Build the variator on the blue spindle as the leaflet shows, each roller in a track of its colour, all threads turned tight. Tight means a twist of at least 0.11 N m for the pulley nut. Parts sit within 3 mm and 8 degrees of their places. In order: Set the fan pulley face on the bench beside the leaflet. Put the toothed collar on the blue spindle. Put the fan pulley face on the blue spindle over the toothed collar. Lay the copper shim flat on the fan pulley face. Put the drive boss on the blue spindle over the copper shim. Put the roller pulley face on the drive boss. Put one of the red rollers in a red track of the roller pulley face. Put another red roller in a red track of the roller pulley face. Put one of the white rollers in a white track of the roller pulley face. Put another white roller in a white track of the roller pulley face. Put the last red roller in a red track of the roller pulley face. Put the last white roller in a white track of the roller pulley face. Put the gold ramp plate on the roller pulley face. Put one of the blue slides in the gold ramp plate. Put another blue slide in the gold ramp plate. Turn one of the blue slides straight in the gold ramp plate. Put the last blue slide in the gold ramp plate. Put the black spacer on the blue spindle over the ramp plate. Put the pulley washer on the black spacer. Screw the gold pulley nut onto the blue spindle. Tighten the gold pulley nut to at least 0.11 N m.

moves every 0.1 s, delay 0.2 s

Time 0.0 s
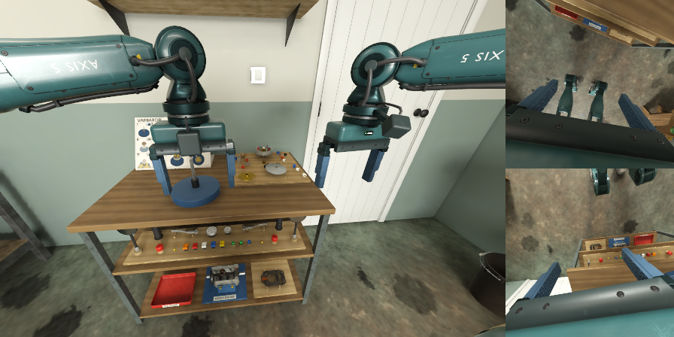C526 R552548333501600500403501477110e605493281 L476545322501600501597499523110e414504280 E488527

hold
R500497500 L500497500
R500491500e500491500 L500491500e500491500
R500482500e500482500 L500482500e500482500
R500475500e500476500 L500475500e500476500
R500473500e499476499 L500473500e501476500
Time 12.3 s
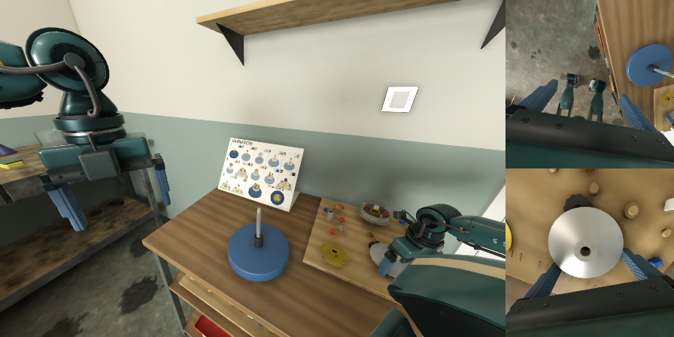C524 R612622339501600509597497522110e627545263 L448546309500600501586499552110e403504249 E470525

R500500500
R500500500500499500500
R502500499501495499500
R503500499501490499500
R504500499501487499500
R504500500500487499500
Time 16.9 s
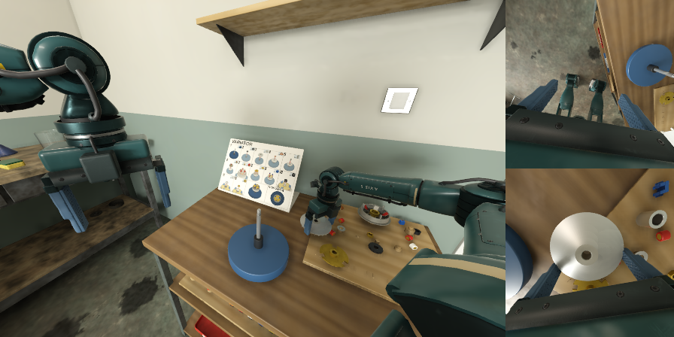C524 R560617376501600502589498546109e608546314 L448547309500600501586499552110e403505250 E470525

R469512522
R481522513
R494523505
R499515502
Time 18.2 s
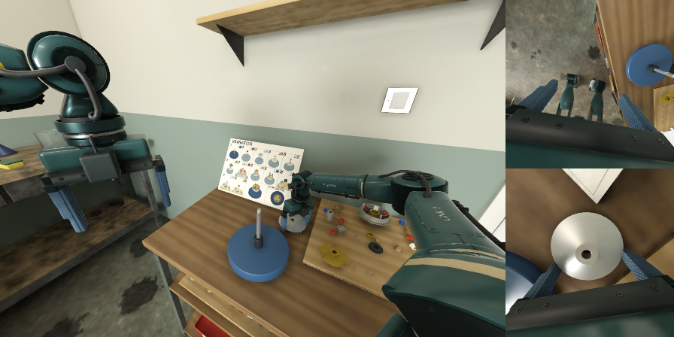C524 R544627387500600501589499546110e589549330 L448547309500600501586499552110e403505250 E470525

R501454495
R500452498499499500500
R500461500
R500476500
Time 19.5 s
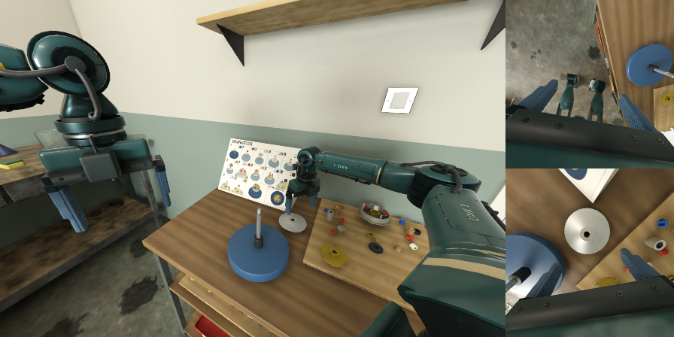C524 R548604383499600503591500542096e597544324 L448547309500600501586499552110e403505249 E470525

R549510480510519503461
R551510479511520503500
R551510479511520502500
R552510479511520501500
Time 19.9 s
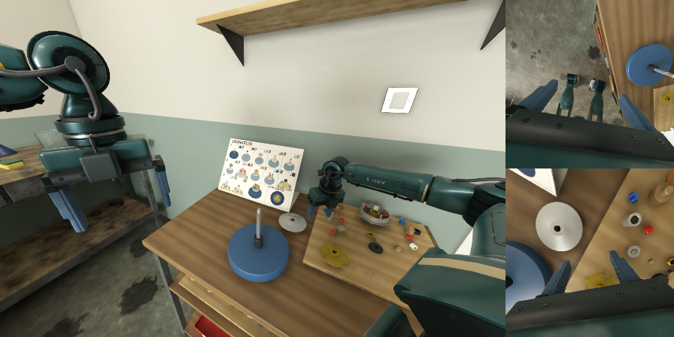C524 R564607377497599516598499522065e610545311 L448547309500600501586499552110e403505250 E470525

R553511479511520500500e522503447 Le500499500
R553511479512520499500e517504448
R552510479512520499500e512503451
R552510479511520498500e508501455
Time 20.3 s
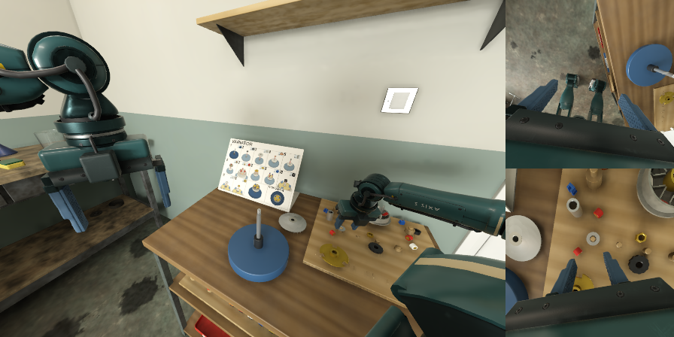C524 R586612369503595532600499493048e622546290 L448547309501600501586499552110e403505250 E470525

R545510482509517497500e504501466
R533511487506512497500e502502477
R518508493503506498500e501501488
R507504497
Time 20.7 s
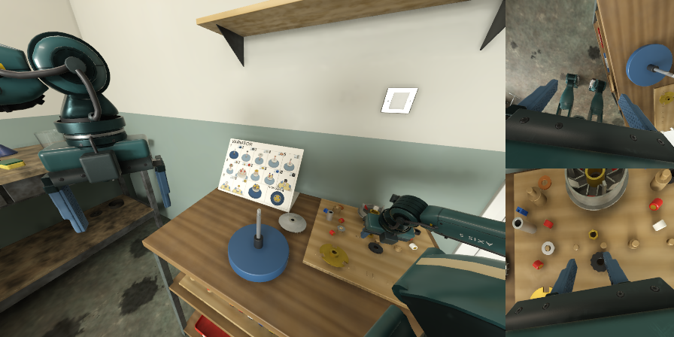C524 R606616362516588544595500468048e626547271 L448547309500600501586499552110e403505250 E470525

R501501500500501500500
R500500500
R500500500500500500500
hold
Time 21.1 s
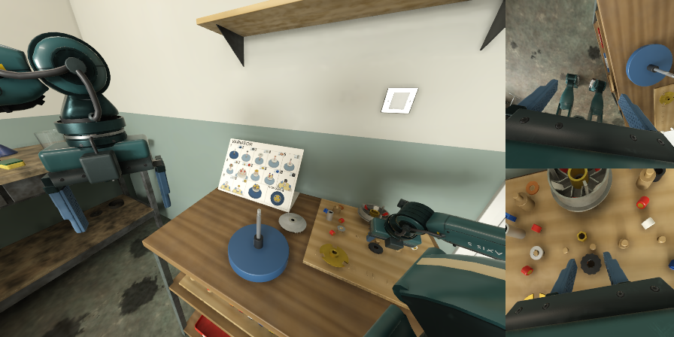C524 R610617361518587545593499464048e627547268 L448547309500600501586499552110e403505250 E470525

hold
R499506500
R498512500
R499514500
R500511500
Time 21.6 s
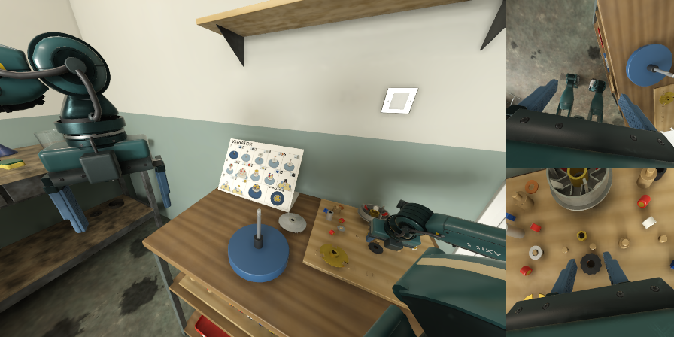C524 R609619360518587545593499464048e627547269 L448547309500600501586499552110e403505250 E470525

R500506500500500501500
R500502500
hold
hold
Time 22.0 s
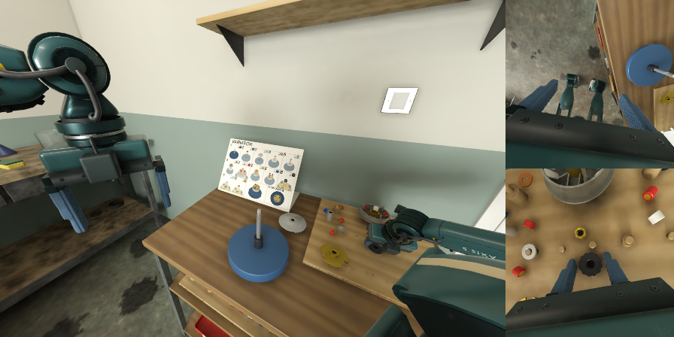C524 R609623361517588545593500464048e626547270 L448547309500600501586499552110e403505250 E470525

R500500500500500500479
hold
hold
hold
R497494500
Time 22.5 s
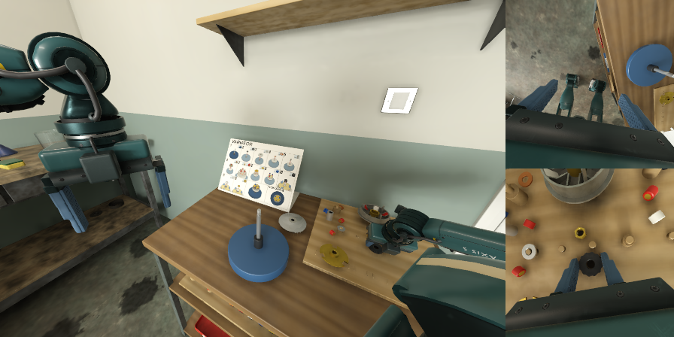C524 R609623360517588545593500464039e626547270 L448547309500600501586499552110e403505250 E470525

R493484500500499500500
R482476499500498500500
R466476498500497500500
R454477498500495499500e499502511
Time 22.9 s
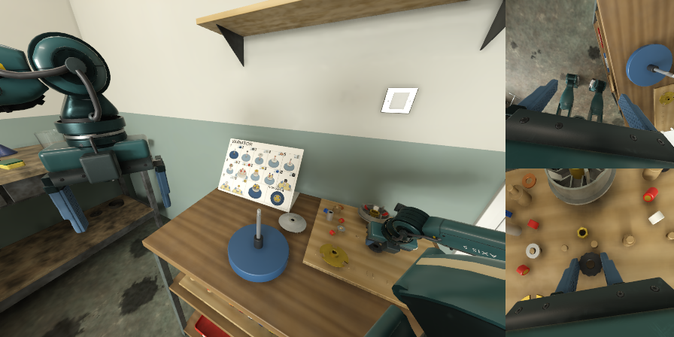C524 R608620360517588545594500465039e626547270 L448547309500600501586499552110e403505249 E470525

R450478498500495499500e499502516
R450477498500495500500e497503521
R451477498500495500500
R451478498499495500500
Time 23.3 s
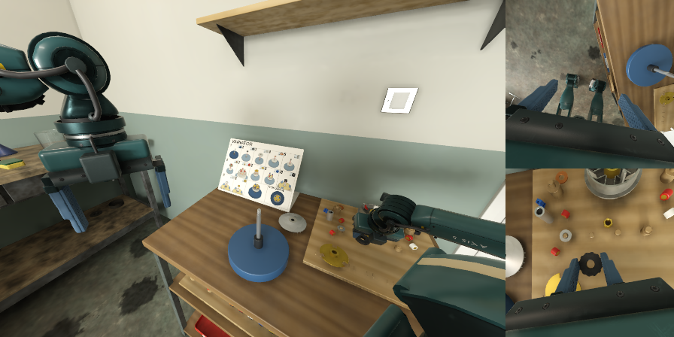C524 R591610359515587547595500470039e626547273 L448547309500600501586499552110e403505250 E470525

R450479498499495500500
R450478498500495500500
R451478497500495500500
R451478496500495500500
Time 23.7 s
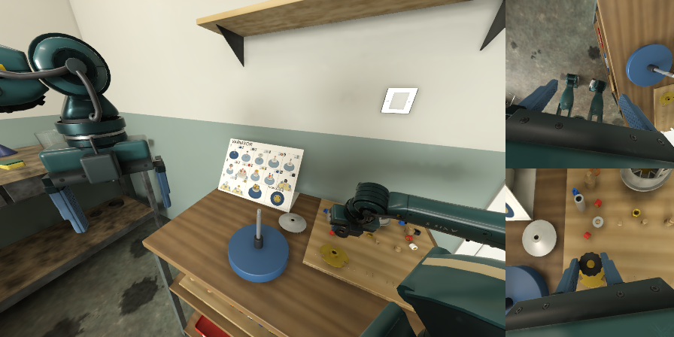C524 R571601358512587547597499476039e623547285 L448547309500600501586499552110e403505250 E470525

R451478496499495500500
R451477495500495500500
R452477494500495500500
R452478493500495500500
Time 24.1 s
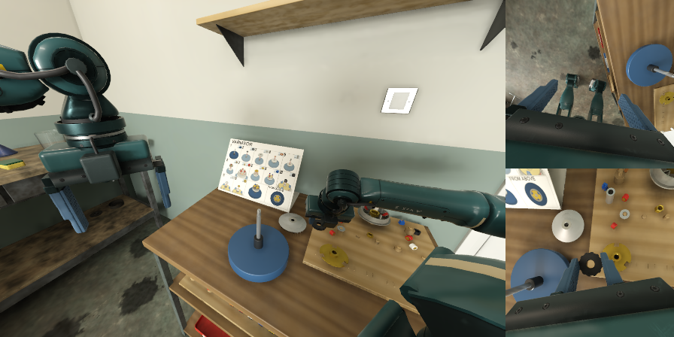C524 R550592356509587548599500483039e616545302 L448547309500600501586499552110e403505250 E470525

R452478493500495500500e463485539
R452478493500495500500e459485537
R453478492500495500500e459483532
R460484493499496500500
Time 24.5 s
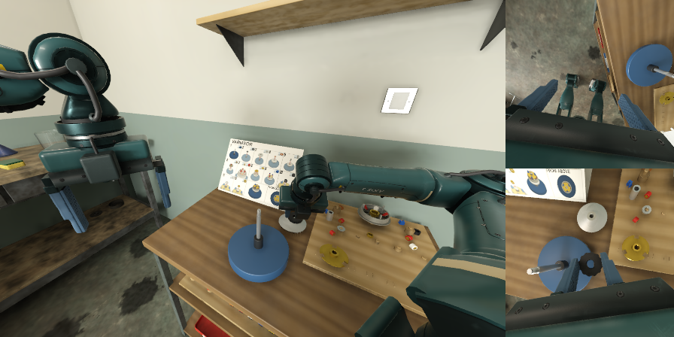C524 R530583353505587549600500490039e602541319 L448547309500600501586499552110e403505250 E470525

R471491495500497500500
R483497497
R493500499
hold
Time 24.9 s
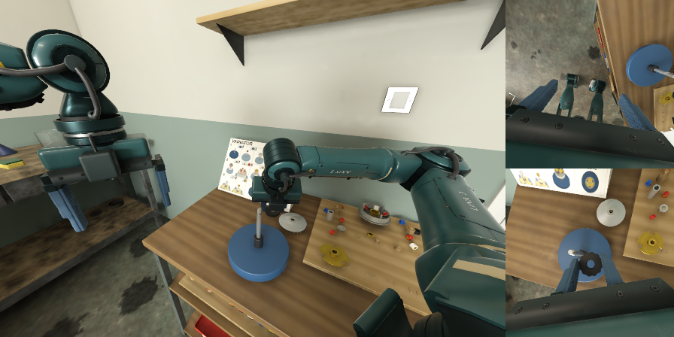C524 R513575350503587549600499496039e587535330 L448546309500600501586499552110e403505249 E470525

hold
hold
R494502510
R487504520500499500500
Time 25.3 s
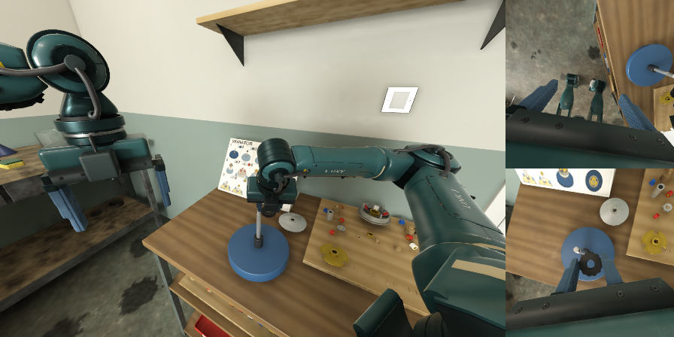C524 R511575350502587549600500496039e585535331 L448547309500600501586499552110e403505249 E470525

R484505523
R487505519
R492506512
R497508504
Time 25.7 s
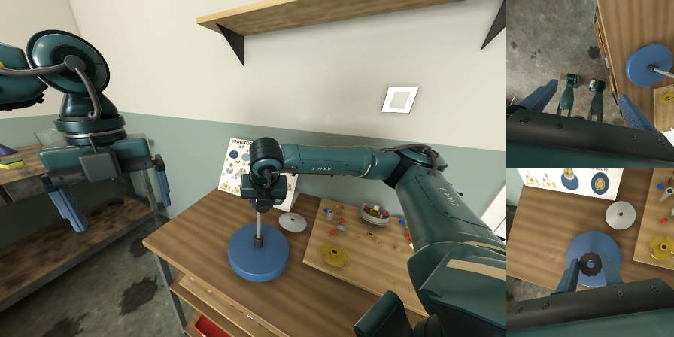C524 R507577356502588548600499497039e582535333 L448547309500600501586499552110e403505249 E470525

R500510500
R500513500
R500516500
R500518500
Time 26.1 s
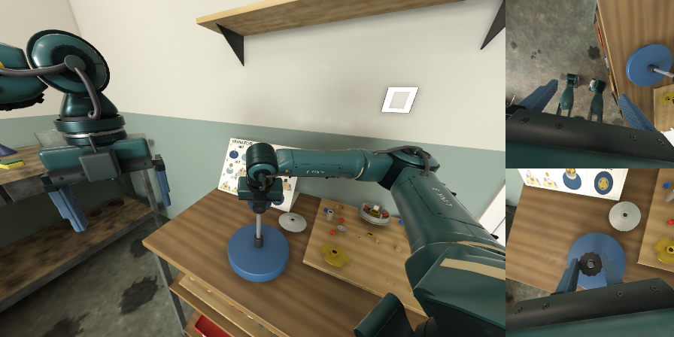C524 R505581359502587549600500497039e580537334 L448547309500600501586499552110e403505250 E470525

R501524500
R501531501
R501535501e500510501
R501535501e500510501
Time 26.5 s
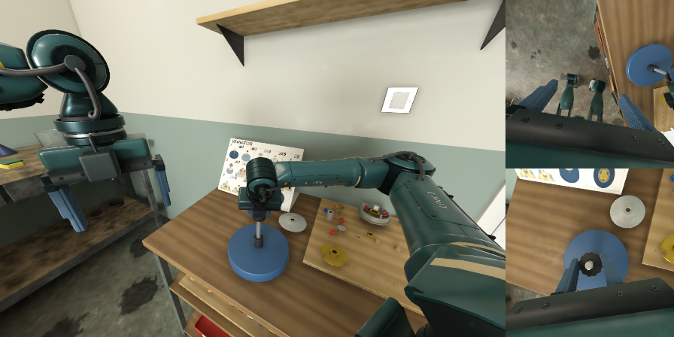C524 R505591359501587548600500497039e580541334 L448547309500600501586499552110e403505250 E470525

R501532501e500509501
R501529501
R501521501
R502514501
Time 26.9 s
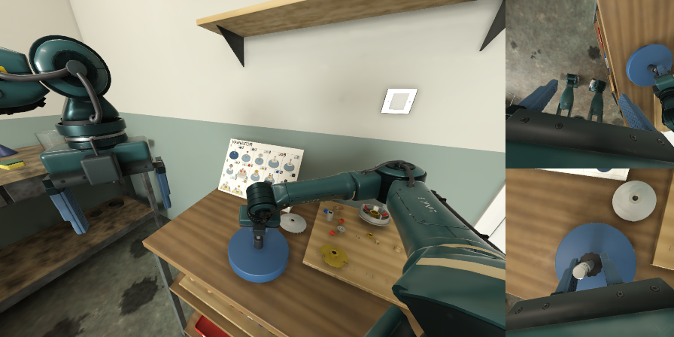C524 R505604358501587549600500498039e580545334 L448547309500600501586499552110e403505250 E470525

R501507501
hold
hold
hold
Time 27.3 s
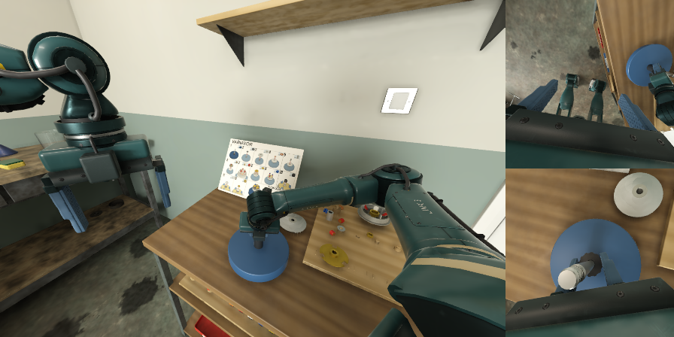C524 R505608359501587549600500498039e579547335 L448547309500600501586499552110e403505250 E470525

R500500500500500500500
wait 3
R500500501500500500540
R500500501500500500540
R500500500500500500540
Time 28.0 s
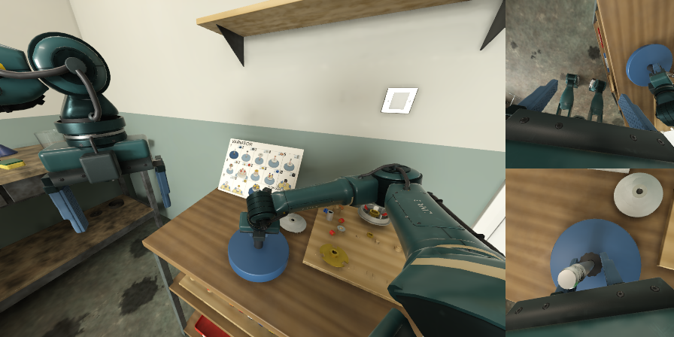C524 R505608358501587549600501498039e579547335 L448547309500600501586499552110e403505250 E470525

R500500499500500500540
R500500500500500500540
R500500500500500500539
hold
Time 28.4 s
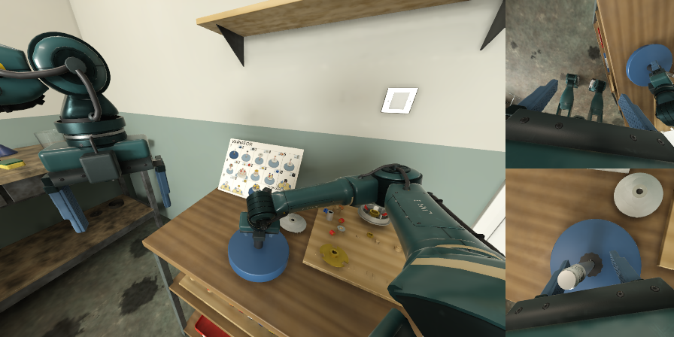C524 R505608359501587549600501498080e579547335 L448547309500600501586499552110e403505250 E470525

hold
hold
hold
R500496500
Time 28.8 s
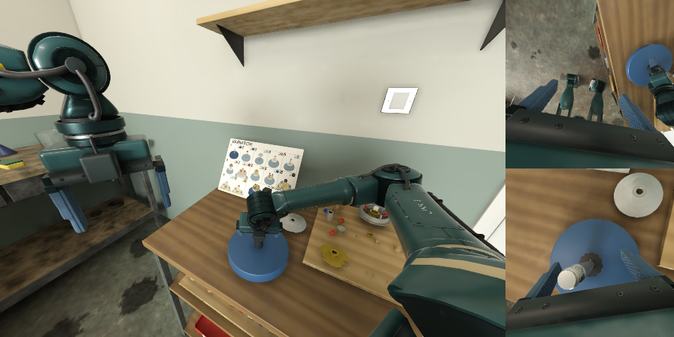C524 R505608359501587549600501498110e579547335 L448547309500600501586499552110e403505250 E470525

R501485500499500500500
R502472501
R503460502499499500500
R506453504498498500500
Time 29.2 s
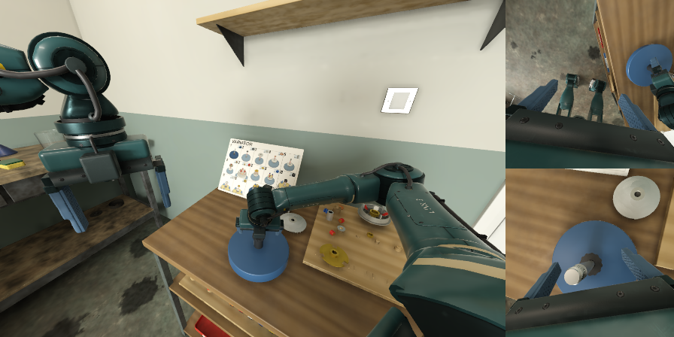C524 R505604359501587548600500498110e580546334 L448547309500600501586499552110e403505250 E470525

R511452507496496500500
R519461512493493500500
R528481519489489500500
R535502523487487500500
